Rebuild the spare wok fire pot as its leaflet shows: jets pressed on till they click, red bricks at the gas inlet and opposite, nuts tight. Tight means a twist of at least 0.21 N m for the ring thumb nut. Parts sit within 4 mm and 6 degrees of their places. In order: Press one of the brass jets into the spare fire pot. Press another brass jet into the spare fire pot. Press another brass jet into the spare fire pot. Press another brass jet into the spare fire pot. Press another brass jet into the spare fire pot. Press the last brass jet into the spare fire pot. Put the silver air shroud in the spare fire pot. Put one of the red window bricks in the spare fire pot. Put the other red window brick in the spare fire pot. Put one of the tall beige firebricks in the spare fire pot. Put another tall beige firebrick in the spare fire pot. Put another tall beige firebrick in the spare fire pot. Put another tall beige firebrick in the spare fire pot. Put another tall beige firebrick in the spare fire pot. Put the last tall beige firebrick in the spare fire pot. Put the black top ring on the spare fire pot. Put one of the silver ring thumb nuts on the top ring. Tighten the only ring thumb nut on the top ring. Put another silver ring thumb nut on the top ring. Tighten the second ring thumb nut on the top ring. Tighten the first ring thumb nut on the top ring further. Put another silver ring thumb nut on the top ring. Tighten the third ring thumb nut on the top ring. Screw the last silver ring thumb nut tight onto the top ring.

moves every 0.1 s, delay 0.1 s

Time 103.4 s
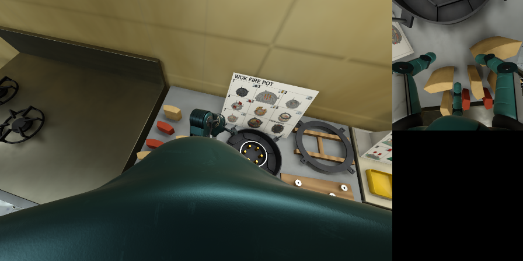C567 R521663316501600500417501445084t500445653i542524653m458524653e505645253

R445500517500487501500t500504500
R445499517500487501500t500507499i489494498m511493498
R445499516500487501500t500502500i499499500m501499500
R446499516500487501500t500506499i495497499m505497499
R445499517500487501500t500501500i504502501m496503501
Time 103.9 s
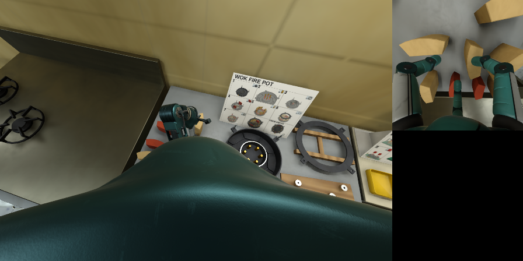C567 R495663323501600500430501428067t500454652i535520652m466520652e499644260

R446500518500487501500
R447500517500487501500
R449502516500488501500i502501500m498501500
R457508514501490501500
R466515511501492501500
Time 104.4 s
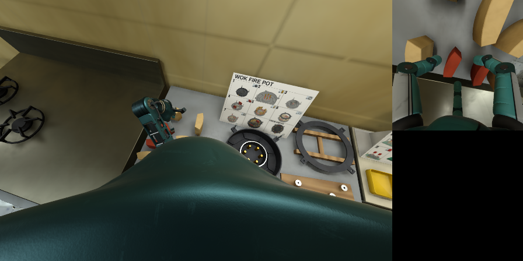C567 R465664333501600500450500413072t500455652i538522653m462522653e488640270

R478519508500495501500
R487520504500497501500
R495517502
R499512500
R501507500
